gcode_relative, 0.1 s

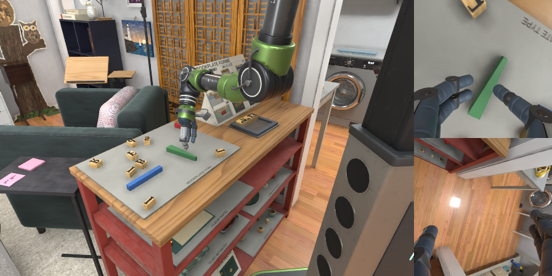R 412 -329 222, 59 -19 -78, 75 -24 62, 126, tips 0 -75 146, 12 74 147, -12 74 147. L 350 437 66, 4 0 -100, -94 34 -4, 28, tips 0 23 145, 12 -22 147, -12 -22 147. Base. Camera -462 428 527, 87 -7 -48, -8 -100 0

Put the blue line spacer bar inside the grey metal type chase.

T2 G91 G1 X-17.3 Y18.0 Z-0.1 A-0.1 B-0.3 C8.1 S28.4
